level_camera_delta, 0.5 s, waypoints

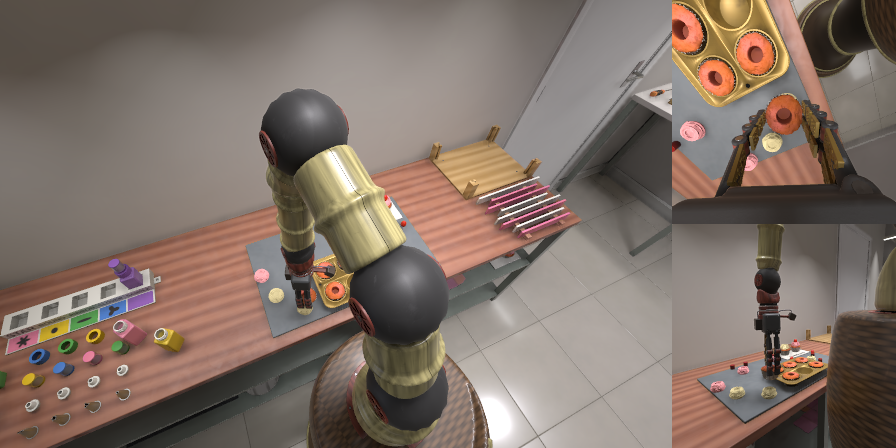R -95 929 407, -1 100 -1, -2 -1 -100, 57. Camera 1044, 0 80 59, 100 0 0

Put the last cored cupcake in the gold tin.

R637505561500500499499
